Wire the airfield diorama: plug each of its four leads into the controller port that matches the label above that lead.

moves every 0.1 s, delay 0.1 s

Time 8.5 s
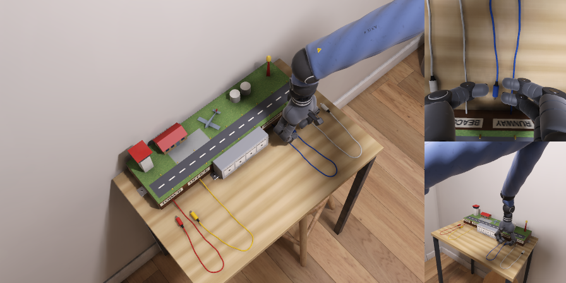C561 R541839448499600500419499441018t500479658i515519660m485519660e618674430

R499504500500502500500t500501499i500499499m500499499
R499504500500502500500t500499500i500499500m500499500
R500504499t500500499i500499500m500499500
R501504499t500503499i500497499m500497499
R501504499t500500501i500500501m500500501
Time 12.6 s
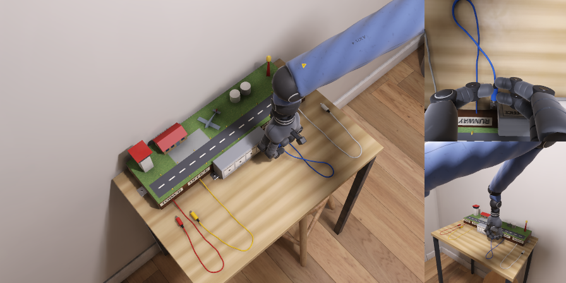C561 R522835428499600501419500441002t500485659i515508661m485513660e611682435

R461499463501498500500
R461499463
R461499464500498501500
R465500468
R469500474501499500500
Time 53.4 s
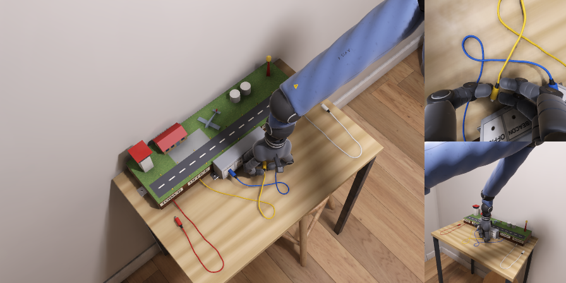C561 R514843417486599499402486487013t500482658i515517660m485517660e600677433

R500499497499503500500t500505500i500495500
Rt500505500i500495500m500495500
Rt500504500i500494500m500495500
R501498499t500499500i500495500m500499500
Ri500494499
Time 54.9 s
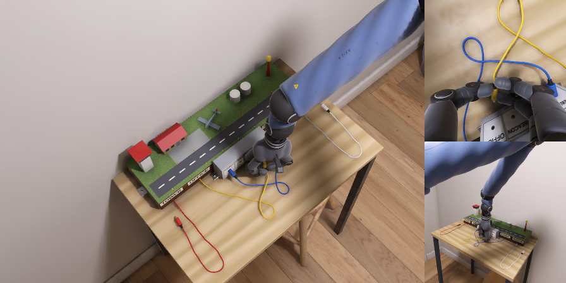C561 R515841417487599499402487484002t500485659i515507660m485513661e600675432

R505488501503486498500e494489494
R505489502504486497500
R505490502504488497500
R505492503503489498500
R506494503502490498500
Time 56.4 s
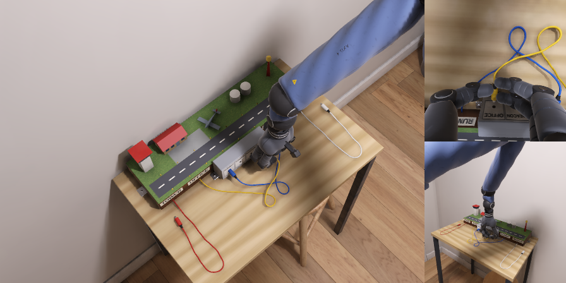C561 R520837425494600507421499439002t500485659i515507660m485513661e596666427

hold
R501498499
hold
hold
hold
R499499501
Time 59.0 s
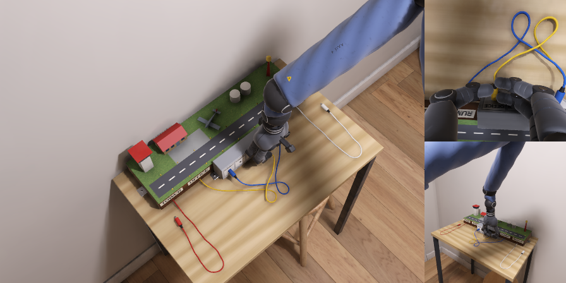C561 R517837429493599508422500438002t500485659i515508661m485513661e594667428

R494498508
R501498499
R501498499
hold
hold
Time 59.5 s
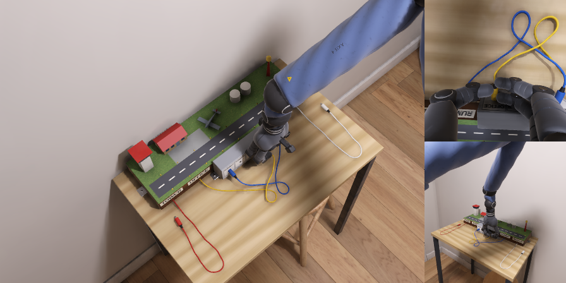C561 R517837429493599509421500438002t500485659i515508661m485513661e595667428

hold
hold
R501498499
hold
R501498498
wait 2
Rt500512493i500491494m500489494
Rt500504496i500501497m500497497
Rt500494500i500509499m500506499
Rt500490501i500513499m500509499
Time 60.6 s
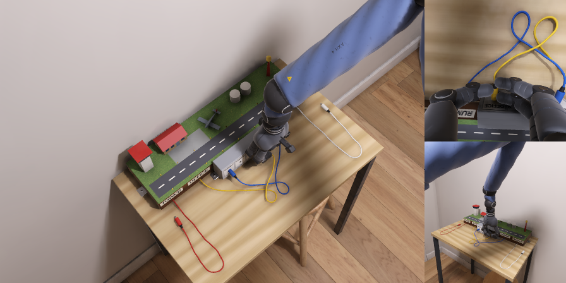C561 R517837429493599508421500438003t500485659i515509660m485513661e595667428

R501498499t500489502i500514501m500510500
Rt500494500i500509501m500506500
Rt500499499
Ri500501500
hold
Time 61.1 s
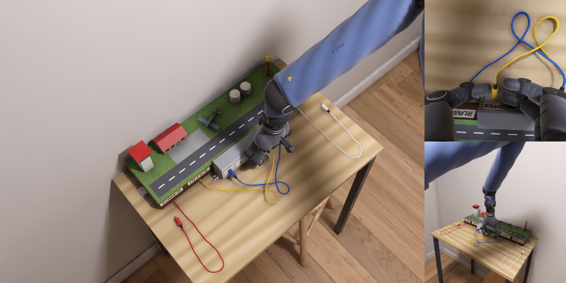C561 R517837429493599508421500438024t500476658i515523660m485523660e595667428

hold
R504494497
R509485494
R517481498
R527485507499501499500
R535491520498502499500
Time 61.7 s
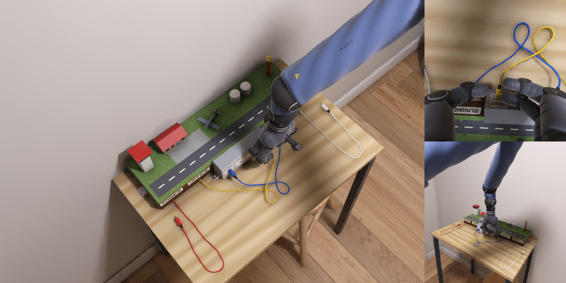C561 R524831430493599508421500439024t500476658i515523660m485523660e600660424

R540496528498502499500e517489492
R542498532498502499500
R543498533498502498500
R543498532498502498500
R543498532498502498500
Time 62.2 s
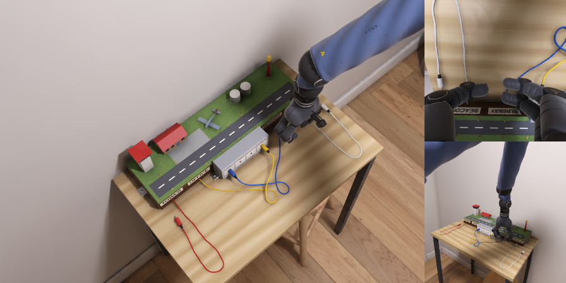C561 R545830447496600504419499442024t500476658i515523660m485523660e610654419

R543500532498502498500
R543503532498502498500e505503502
R540508529499502498500e502508505
R534512525499502499500e501513509
R525515518499502499500
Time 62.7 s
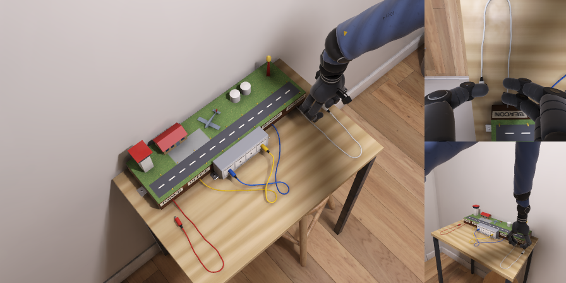C561 R565834464499600500417499445024t500476658i515523660m485523660e614655420

R517513511
R509509504
R504504501
hold
hold
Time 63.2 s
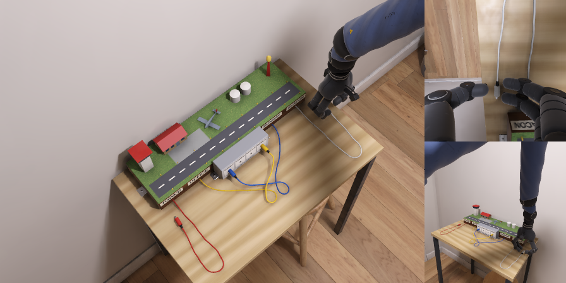C561 R570839468500600500416500446024t500476658i515523660m485523660e614659422

hold
R500500499t500505500i500495500m500495500
R500502499500498500500
R500504499500497499500i500495500
R499504499500497499500t500500499i500499499m500499499
R499504498500498500500t500498500i500499500m500499500
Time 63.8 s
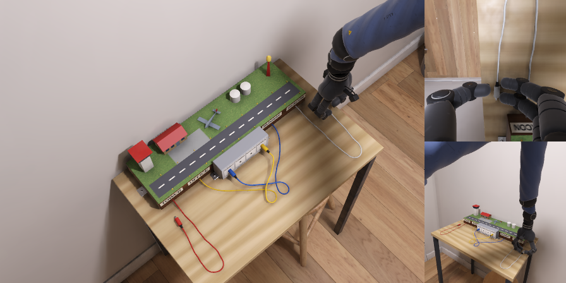C561 R570841468501600500418500443015t500481658i515518660m485518660e612660423

R500504498t500500499i500499500m500499500
R501505498t500503499i500496499m500497499
R501505499t500501500i500499500m500500501
R501504499t500501500i500499500m500499500
R501504499t500500501i500501501m500501501
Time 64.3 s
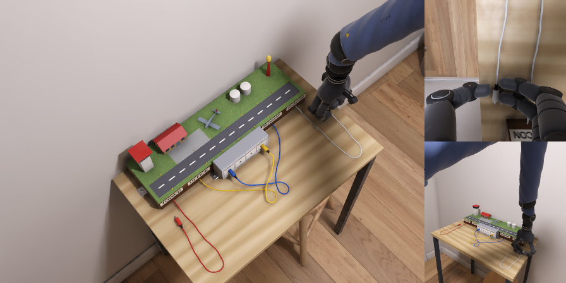C561 R569844467500600500418500442012t500481658i515516659m485517660e612662425

R501504499
R500504499
R501498499i500501501
Rt500500501i500502501
hold
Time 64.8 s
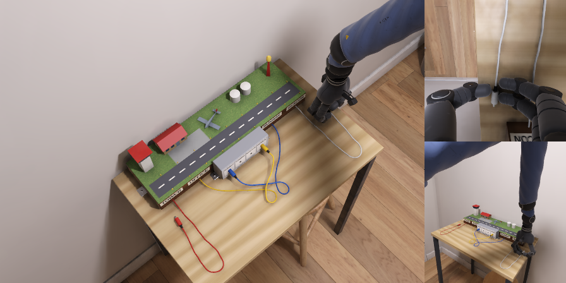C561 R569845467500600500418500442013t500482658i515516660m485517660e612663425

hold
hold
hold
R499496501t500503500i500498500m500498500
R498494502t500505500i500495500m500495500
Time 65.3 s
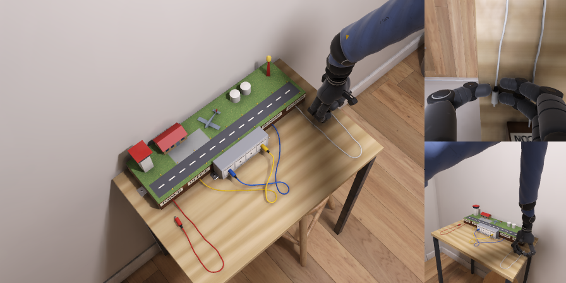C561 R569845467500600500418500442013t500482659i515517660m485517660e612663425

Rt500505500
Rt500504500i500495500m500495500
Rt500499500i500495500m500499500
Ri500495500
Rt500502498i500499499m500497499
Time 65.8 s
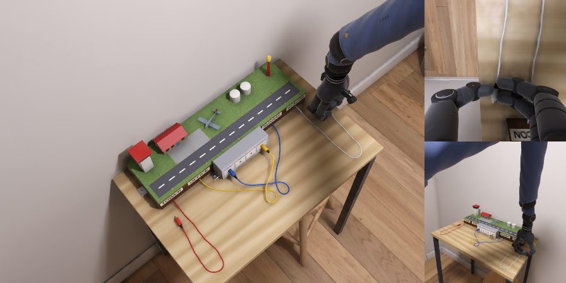C561 R569843468500600500418500442004t500485659i515511660m485513661e612662425

Rt500508496i500497497m500494497
Rt500513493i500493495m500490495
Rt500513492i500491494m500489494
R501497499500499500500t500514492m500488494
R500492497i500490495
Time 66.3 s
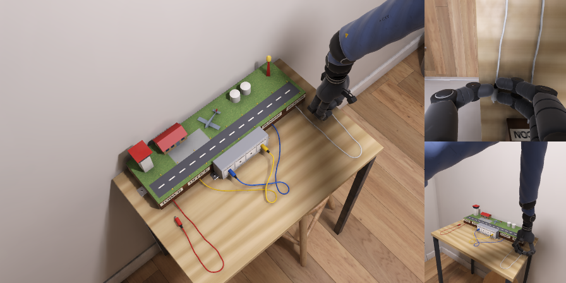C561 R569843468500600500418500442003t500486659i515510660m485513660e612662424

R499484494501499499500i500490494
R494476488503499499500m500487493
R487473481503498498500
R474479473503498498500
R464489468504498498500
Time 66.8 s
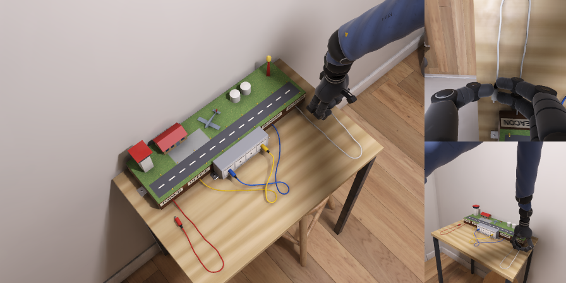C561 R565834462502600504420504440003t500486659i515510660m485513661e611654419

R458496465504498497500
R456498463504497497500e473507507
R455498463504497498500e471509508
R456497462504497498500e470511508
R457497462504497498500
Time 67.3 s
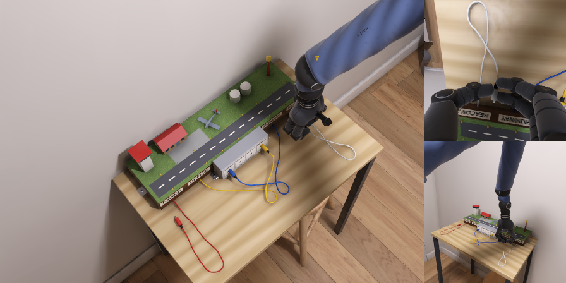C561 R543832443506599512423512437003t500486659i515510660m485513661e597655421

R457497462504497498500
R456497462504497498500
R457498463504498497500e456518507
R461501468504498498500e455518505
R467506474503498499500e460519504
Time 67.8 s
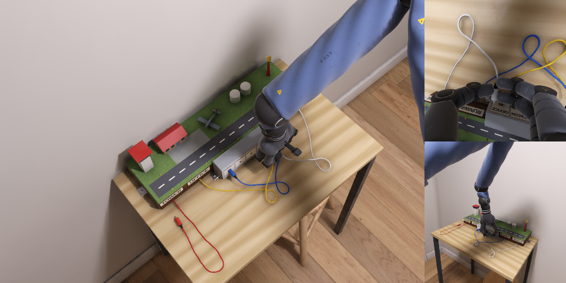C561 R520831423510597520427521435003t500486659i515510660m485513661e576663423

R479511485
R489512495
R496508500
R500503501500500500500
hold
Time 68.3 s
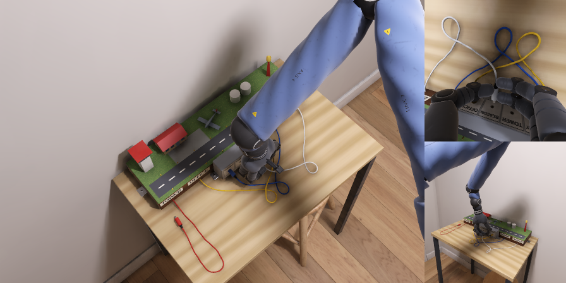C561 R512837418511597522428523434003t500486659i515510660m485513661e568669424

hold
hold
hold
hold
hold
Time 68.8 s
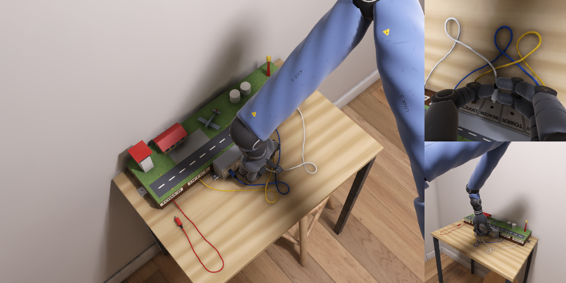C561 R512837418511597522429523434003t500486659i515510660m485513661e568669424

hold
R499498500499501500500
R498498502499502499500
R498498504498503499500
R498498504498503499500
R498498504498502499500
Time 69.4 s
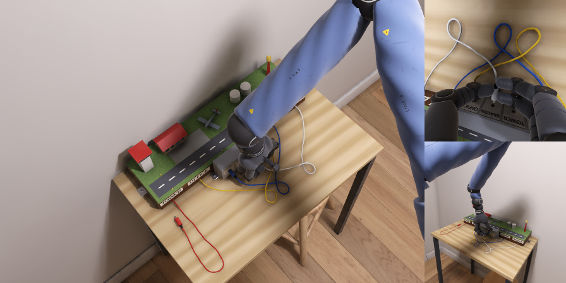C561 R511837420513597519426523436003t500486659i515510660m485513661e568670425

R498498503
R498499503
R498499503
R498498503
R497498503
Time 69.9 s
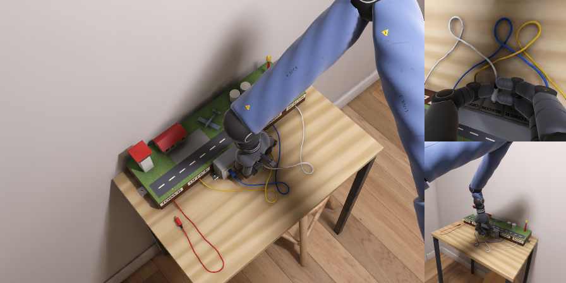C561 R510837422514597518426522436003t500486659i515510660m485513661e568670425

R496498504
R496498505
R495498506
R495498506
R495499505
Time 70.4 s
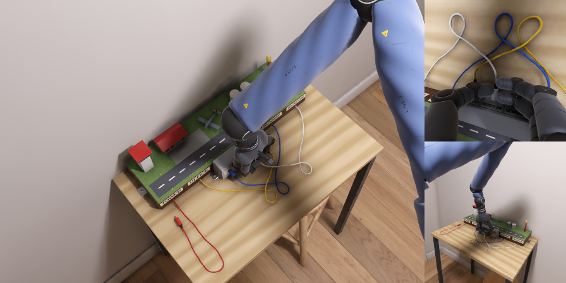C561 R508837423514597518426523436003t500486659i515510660m485513661e567671425

R495498506501500501500
R501498499500500500500
R501498499500500500500
hold
R500498499
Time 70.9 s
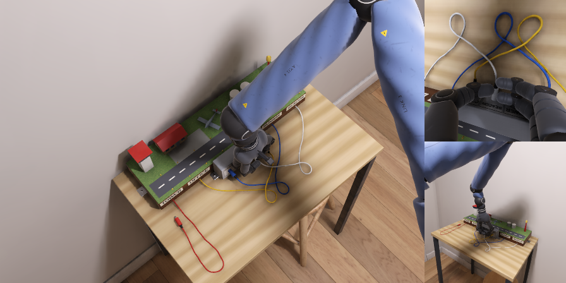C561 R508837423514597518426523436003t500486659i515510660m485513661e567671425

hold
hold
R500498499501500501500
R501498498
hold
hold
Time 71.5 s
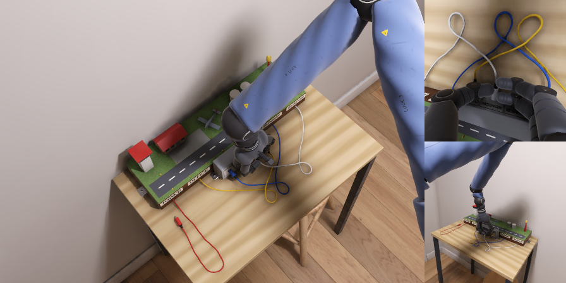C561 R508837423513597519426522437003t500486659i515510660m485513661e568671425

Rt500512492i500492495m500489494
Rt500503497i500500498m500497497
Rt500493501i500509500m500506499
Rt500490500i500510500m500509499
Rt500489500i500512501m500510500
Rt500494499i500507500m500506500
Rm500502500
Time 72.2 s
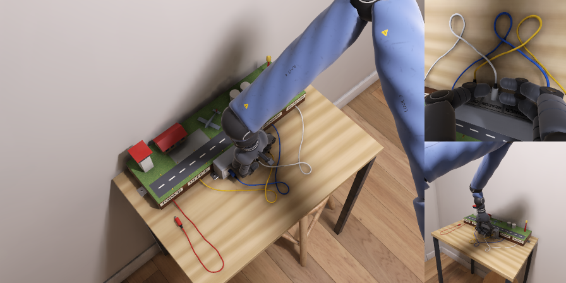C561 R508837423513597519426522437022t500477659i515521660m485522660e568671425

Ri500501500
R501494496
R501486489
R494482481499501500500
R481485474498501501500
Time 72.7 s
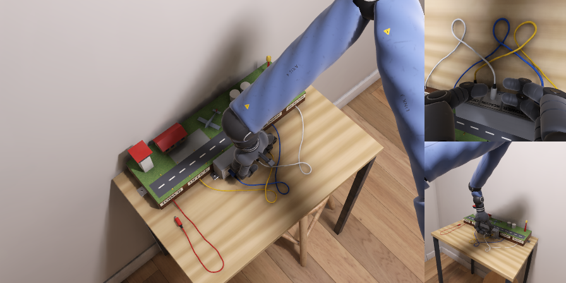C561 R507833419513597518426522437025t500475658i515523660m485523660e568668424

R470491471498502502500e479503496
R463496469497503503500e473506495
R459498469496503503500
R459498469496503503500
R459498469496502504500
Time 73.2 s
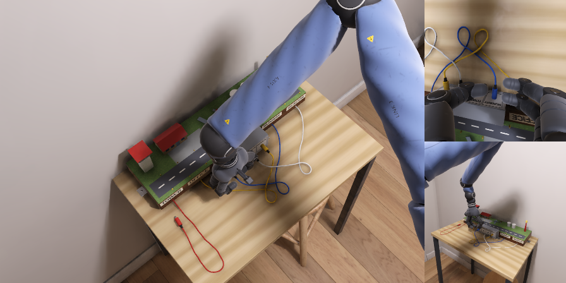C561 R488831402510599513422516440025t500475658i515523660m485523660e554670419

R459498468496502504500
R459498468496503504500
R459498468496503504500e471505489
R459499469496502504500e471505488
R459502468496502504500e471509489
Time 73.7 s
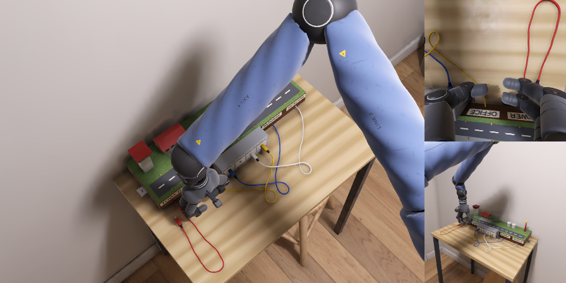C561 R466831385506600506419508443025t500476658i515523660m485523660e537671412

R463508471496503504500e472513491
R469513476496503504500
R478514482
R487513489498501503500
R493508493
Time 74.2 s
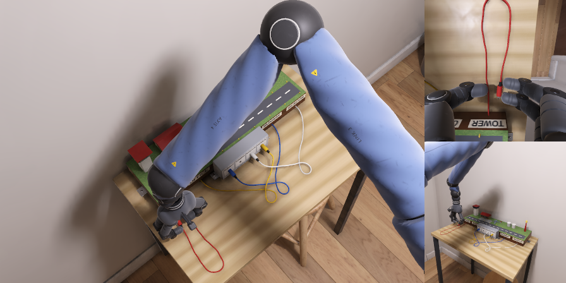C561 R452838373502600501416502446025t500476658i515523660m485523660e525677407

R498504497
hold
hold
hold
R501500500t500505500i500495500m500495500
